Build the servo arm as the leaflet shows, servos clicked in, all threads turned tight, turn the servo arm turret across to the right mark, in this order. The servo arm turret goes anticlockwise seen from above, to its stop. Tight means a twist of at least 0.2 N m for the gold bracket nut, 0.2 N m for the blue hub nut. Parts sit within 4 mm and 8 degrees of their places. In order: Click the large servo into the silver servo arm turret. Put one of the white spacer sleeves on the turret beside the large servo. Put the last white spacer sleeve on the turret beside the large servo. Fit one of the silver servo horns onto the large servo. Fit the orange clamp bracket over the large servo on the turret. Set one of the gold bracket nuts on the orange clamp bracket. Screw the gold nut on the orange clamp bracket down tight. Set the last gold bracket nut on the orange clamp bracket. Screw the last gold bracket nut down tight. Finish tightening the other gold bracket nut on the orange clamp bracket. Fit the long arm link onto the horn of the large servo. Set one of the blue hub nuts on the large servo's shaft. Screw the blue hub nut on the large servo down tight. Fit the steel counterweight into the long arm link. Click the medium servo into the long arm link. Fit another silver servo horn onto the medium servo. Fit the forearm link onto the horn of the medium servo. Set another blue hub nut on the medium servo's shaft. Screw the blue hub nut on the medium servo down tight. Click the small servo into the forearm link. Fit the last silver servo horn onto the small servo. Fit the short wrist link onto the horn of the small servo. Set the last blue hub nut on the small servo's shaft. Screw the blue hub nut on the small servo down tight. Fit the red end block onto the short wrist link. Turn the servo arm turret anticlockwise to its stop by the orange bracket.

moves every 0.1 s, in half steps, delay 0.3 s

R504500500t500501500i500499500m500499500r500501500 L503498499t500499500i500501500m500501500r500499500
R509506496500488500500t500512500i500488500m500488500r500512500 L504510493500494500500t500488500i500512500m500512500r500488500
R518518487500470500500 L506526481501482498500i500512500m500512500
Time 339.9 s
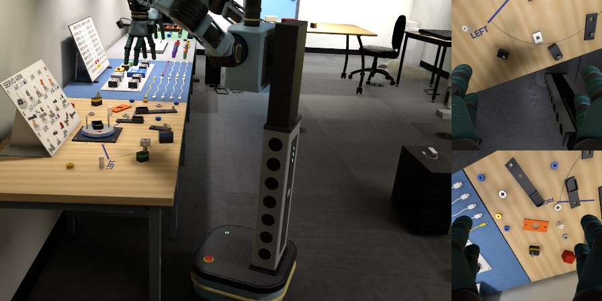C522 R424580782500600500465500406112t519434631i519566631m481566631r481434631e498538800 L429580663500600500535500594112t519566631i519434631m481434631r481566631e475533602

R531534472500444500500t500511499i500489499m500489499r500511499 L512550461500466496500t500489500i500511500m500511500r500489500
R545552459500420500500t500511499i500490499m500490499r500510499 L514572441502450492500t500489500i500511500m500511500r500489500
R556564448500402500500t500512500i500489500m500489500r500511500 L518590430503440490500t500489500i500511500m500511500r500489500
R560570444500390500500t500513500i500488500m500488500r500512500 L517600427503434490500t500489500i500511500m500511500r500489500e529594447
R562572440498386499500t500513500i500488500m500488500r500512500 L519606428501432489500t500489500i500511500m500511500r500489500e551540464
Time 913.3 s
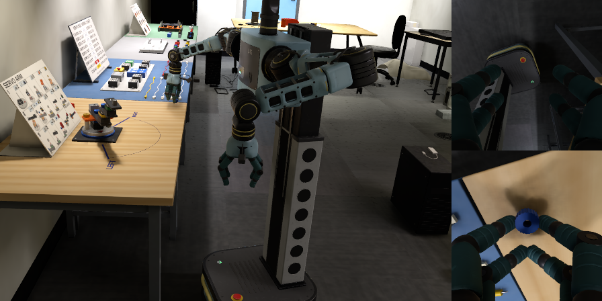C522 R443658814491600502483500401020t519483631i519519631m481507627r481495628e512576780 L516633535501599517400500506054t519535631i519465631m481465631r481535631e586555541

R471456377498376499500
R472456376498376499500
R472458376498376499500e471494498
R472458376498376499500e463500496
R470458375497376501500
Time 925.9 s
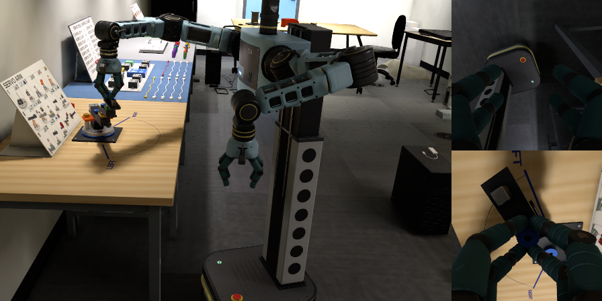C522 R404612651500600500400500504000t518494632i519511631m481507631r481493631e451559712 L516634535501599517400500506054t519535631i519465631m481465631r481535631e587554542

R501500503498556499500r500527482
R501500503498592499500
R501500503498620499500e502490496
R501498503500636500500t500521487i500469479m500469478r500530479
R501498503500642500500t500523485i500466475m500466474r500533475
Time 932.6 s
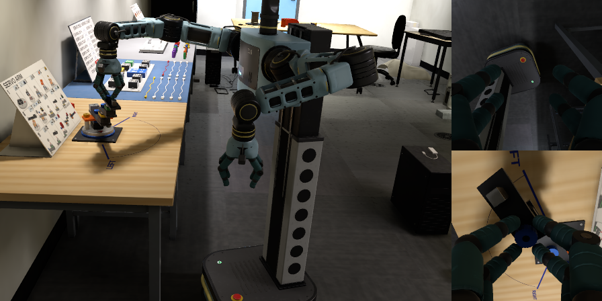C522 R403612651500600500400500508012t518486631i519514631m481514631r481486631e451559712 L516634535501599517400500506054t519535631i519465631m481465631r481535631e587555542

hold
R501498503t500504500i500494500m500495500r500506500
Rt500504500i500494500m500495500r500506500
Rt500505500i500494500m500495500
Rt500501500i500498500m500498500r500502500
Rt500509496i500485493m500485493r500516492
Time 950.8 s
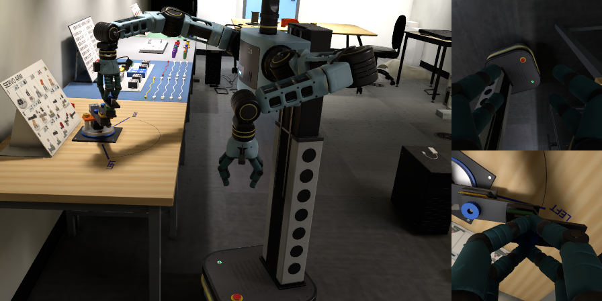C522 R403613651500600500552500415000t519499628i519507632m481503630r481496630e452553710 L516634535501599517400500506054t519535631i519465631m481465631r481535631e587554542

R501498503500586500500
R501498503500550500500
Rm500467473
hold
hold
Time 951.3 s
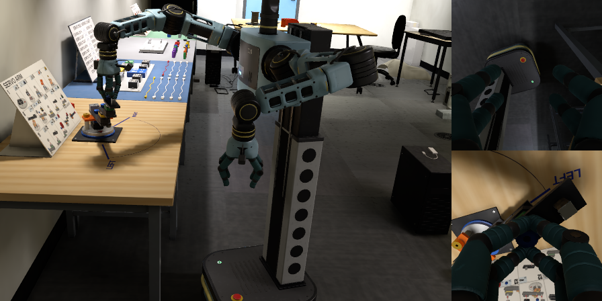C522 R403613651500600500471500404000t519499628i519507632m481502629r481496630e453550709 L516634535501599517400500506054t519535631i519465631m481465631r481535631e587554542

hold
R503498504
R503496504499496502500t500517489i500465473m500471479r500531477
R503498504499474502500t500504497i500482488m500488492r500515490
R503498504500444500500t500491502i500502497m500507501r500496499
R503500504500408500500t499487503i500507499m500512502r500492500
R501498503500380500500m500513503r500491501
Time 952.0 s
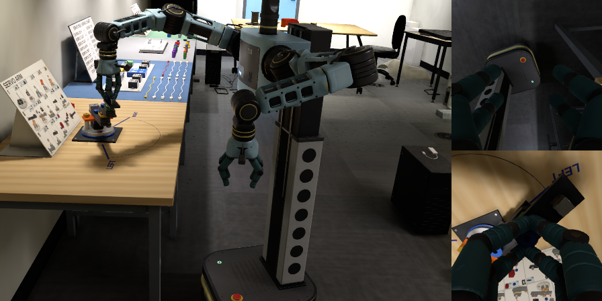C522 R403613651500600500467500406000t519499628i519507632m481502629r481495631e453550709 L516634535501599517400500506054t519535631i519465631m481465631r481535631e587554542

R501498503500364500500t499492502i500508501m500511502
R502498501500356500500t500498500i500504500m500505501r500497501
R502500501500354500500i500501500m500501500
R504500502500354500500
R503500504500354500500
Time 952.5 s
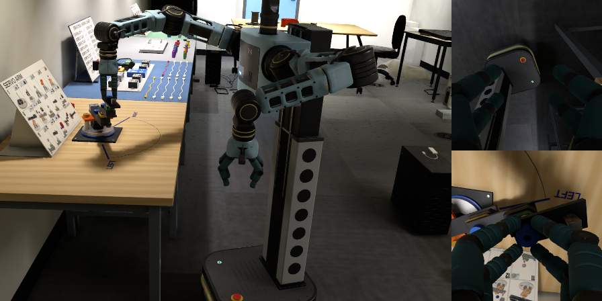C522 R403613651500600500528500404011t518486631i519513631m481513631r481487631e452551710 L516634535501599517400500506054t519535631i519465631m481465631r481535631e587554542

R503500504500354500500
R501500503500354500500
R501498503499354502500
R501500503499354502500e498504499
R503500504499354502500
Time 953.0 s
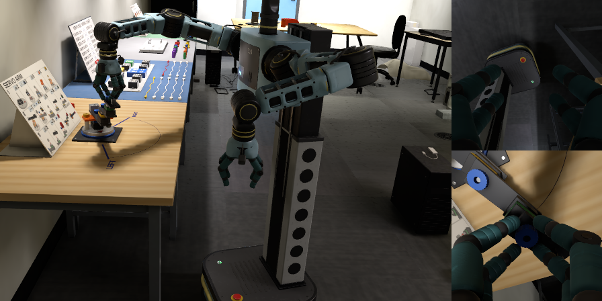C522 R403613651500600500597500474013t519486631i519514631m481515631r481486631e452554711 L516634535501599517400500506054t519535631i519465631m481465631r481535631e587554542

R503498504500354500500
R503498504500354500500
R501498503500354500500
R501500503499354502500
R501500503499354502500
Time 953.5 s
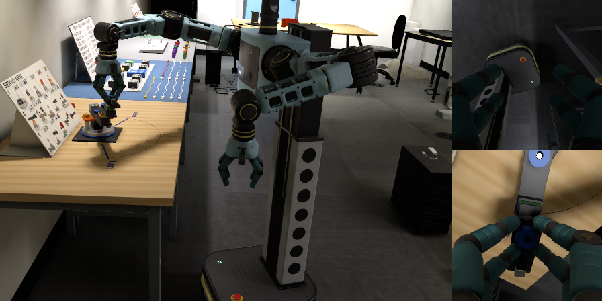C522 R403613651500600500572500570013t519486631i519514631m481515631r481486631e451556711 L516634535501599517400500506054t519535631i519465631m481465631r481535631e587554542

R503500504499354502500
R502498501500354500500
R504498502500354500500
R502500501500354500500
R503500504500356500500
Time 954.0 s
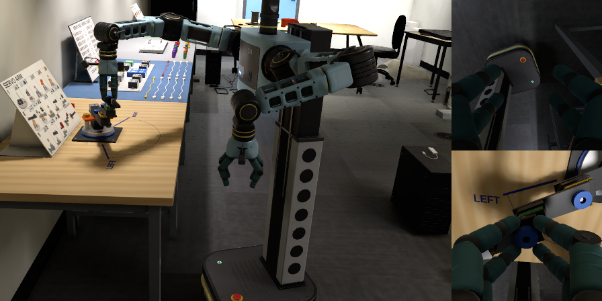C522 R403613651500600500477500597013t519486631i519514631m481515631r481486631e451558711 L516634535501599517400500506054t519535631i519465631m481465631r481535631e587554542

R501500503500372500500
R501498503500394500500
R501498503500432500500e502496496
hold
hold
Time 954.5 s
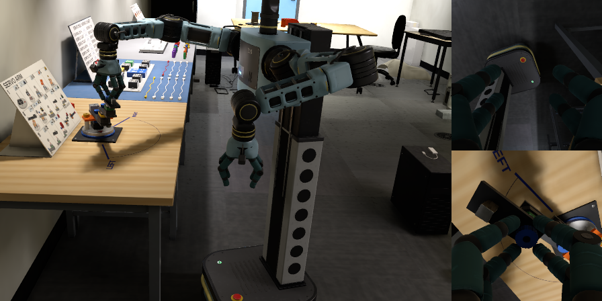C522 R403613651500600500405500532013t519486631i519514631m481515631r481486631e451559711 L516634535501599517400500506054t519535631i519465631m481465631r481535631e587554542

hold
hold
hold
R503500504t500504500i500495500m500495500r500505500
hold
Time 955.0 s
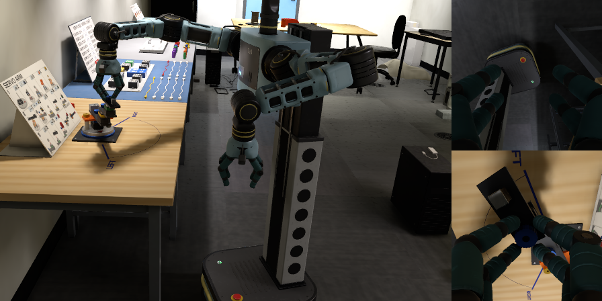C522 R403613651500600500400500503013t519486631i519514631m481515631r481486631e451559711 L516634535501599517400500506054t519535631i519465631m481465631r481535631e587554542

Rt500504500i500495500m500495500r500505500
Rt500504500i500495500m500495500r500505500
Rt500504500i500495500m500495500r500505500
Rt500505500i500495500m500495500r500505500
R503498504499514502500t500501500i500498499m500499499r500502499
R503498504499540502500t500510495i500484491m500484491r500516491
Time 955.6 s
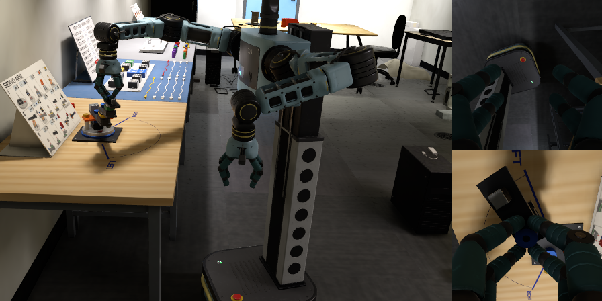C522 R403613651500600500400500503001t519491631i519508631m481508631r481492631e451559711 L516634535501599517400500506054t519535631i519465631m481465631r481535631e587554542

R503500504499574502500t500521488i500469479m500469479r500532479
R501500503500608500500t500527482i500462470m500462470r500538469
R501498503498630499500t500525483r500537470
R503498504498640499500t500523484i500466472m500465472r500535471
R503498504500644500500
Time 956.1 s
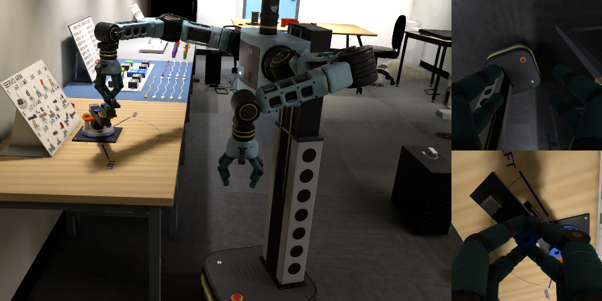C522 R403613651500600500404500528000t519496629i519502629m481504630r481496630e451559712 L516634535501599517400500506054t519535631i519465631m481465631r481535631e587554542

R503498504500646500500
R501498503500646500500t499523485
R501498503499646502500e501488494
R501498503499646502500
R503498504500646500500
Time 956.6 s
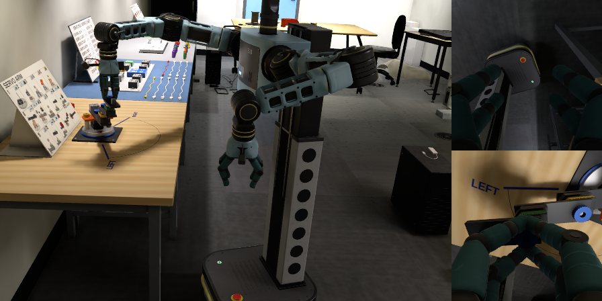C522 R403613651500600500470500596000t519496629i519503630m481504630r481497630e451558712 L516634535501599517400500506054t519535631i519465631m481465631r481535631e587554542

R503500504498646499500
R503500504498646499500i500465471
R501500503500646500500
R501498503500646500500
R501498503500648500500
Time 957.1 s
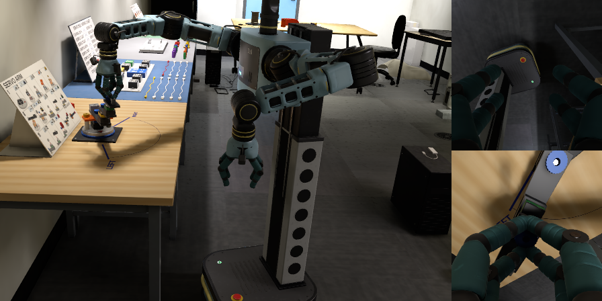C522 R403613651500600500567500575000t519496629i519504630m481503630r481496631e451556711 L516634535501599517400500506054t519535631i519465631m481465631r481535631e587554542

R503500504498648499500e503486495
R503500504498646499500
R503498504500646500500r500537469
R502498505500646500500
R502498505500646500500
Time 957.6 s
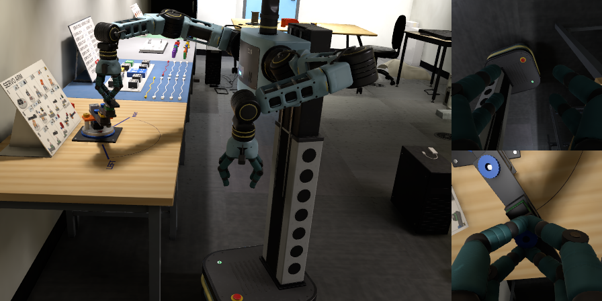C522 R403613651500600500598500481000t519497629i519504631m481502629r481495631e452555711 L516634535501599517400500506054t519535631i519465631m481465631r481535631e587554542

R501498503498646499500i500463469
R501500503498646499500
R501500503498638499500
R503500504500620500500t499520487i500465472m500467475r500536472
R503498504500588500500t499516491i500469479m500474482r500530479
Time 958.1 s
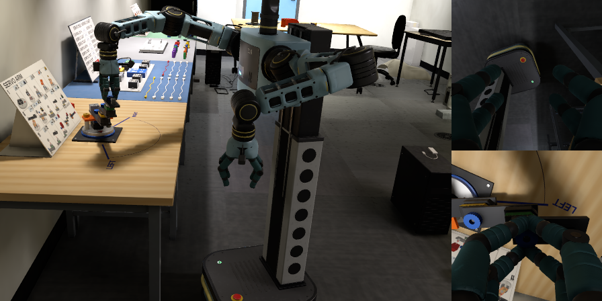C522 R403613651500600500534500406000t519497629i519506631m481503630r481495632e452552710 L516634535501599517400500506054t519535631i519465631m481465631r481535631e587554542

R503498504500552500500t500517490i500468476m500471478r500533475
Rt500515492i500471479m500473482r500530479
Rt500518490i500467475m500469478r500533475
Rt499520487i500464471m500466474r500536471
Rt499521486i500462469m500465472r500538469
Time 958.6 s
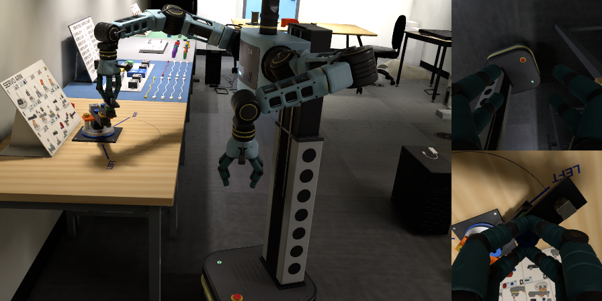C522 R403613651500600500467500405000t519498628i519505631m481503630r481495631e453551710 L516634535501599517400500506054t519535631i519465631m481465631r481535631e587554542

Ri500463469r500537469
Rt499511493i500473480m500476483r500527480
R501496503t500492501i500498495m500500497r500502495
R501490503t500479503i500517499m500519501r500482499
R503486504500496500500t500479503i500519500m500521502r500480500
R504488502499472502500i500519501m500519502r500483501
R504494502500440500500i500509500m500509500
R502500501500402500500
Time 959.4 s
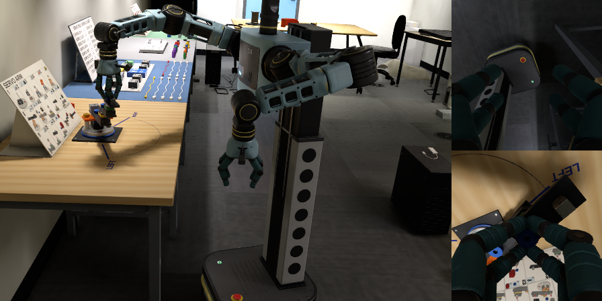C522 R403613651500600500466500406003t519489629i519508630m481508629r481491630e453551710 L516634535501599517400500506054t519535631i519465631m481465631r481535631e587554542

R501500503500376500500m500501500
R501500503500358500500e498508499
R501498503500352500500
R503500504500348500500
R503500504500348500500
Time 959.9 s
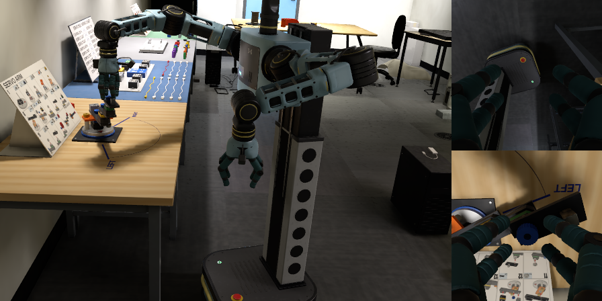C522 R403611651500600500501500400035t519475631i519526631m481525631r481475631e453551710 L516634535501599517400500506054t519535631i519465631m481465631r481535631e587554542

R501500503499348502500
R501498503501348503500
R501498503501348503500
R503500504502348501500
R504500502500348500500
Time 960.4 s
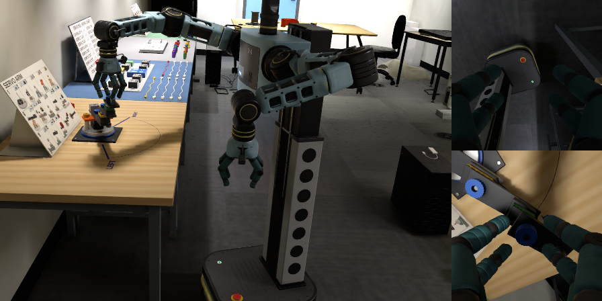C522 R403612651500600500592500461035t519475631i519526631m481526631r481474631e452553711 L516634535501599517400500506054t519535631i519465631m481465631r481535631e587554542

R501500503500348500500
R501500503500348500500
R501498503500348500500e499506497
R503498504500350500500
R504498502499350502500
